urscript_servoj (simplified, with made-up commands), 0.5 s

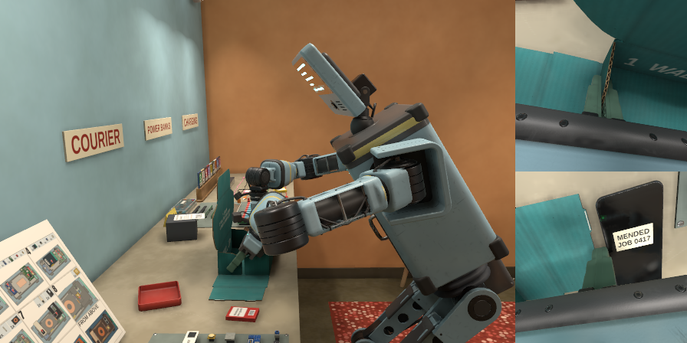R joints 97 53 -73 112 77 -93 56, 473 -258 15, 0 1 -100, 0 -100 -1, 0. L joints 110 37 -99 125 33 -84 95, 512 128 29, 65 0 -76, 1 -100 0, 3. Torso joints 363. Base. Camera 293 1267 494, 12 -98 -16, -99 -11 -4
right: servoj([1.6844, 0.9236, -1.2714, 1.9512, 1.3386, -1.6161, 0.9828])
right: rq_move(255)
left: servoj([1.9129, 0.6526, -1.7344, 2.1864, 0.5815, -1.4668, 1.6639])
left: rq_move(249)
set_torso([0.363])
set_base([0.000, 0.000, 0.0000])

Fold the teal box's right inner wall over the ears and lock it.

right: servoj([1.6735, 0.9404, -1.2724, 1.9405, 1.3314, -1.6081, 0.9593])
right: rq_move(254)
left: servoj([1.8987, 0.6512, -1.7481, 2.1704, 0.5648, -1.4521, 1.6645])
left: rq_move(247)
set_base([0.000, 0.000, -0.0003])
